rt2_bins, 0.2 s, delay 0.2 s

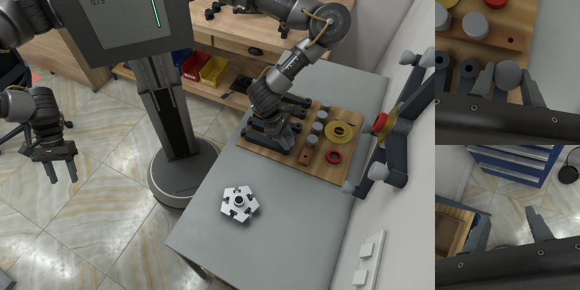R 412 -333 173, 55 -13 -82, -23 -97 0, 56. L 438 426 84, 37 40 -84, 73 -68 0, 40. Camera 896 90 884, -54 9 -83, 25 97 -7

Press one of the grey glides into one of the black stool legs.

0 128 128 128 128 128 128 126 128 129 120 127 129 128 190
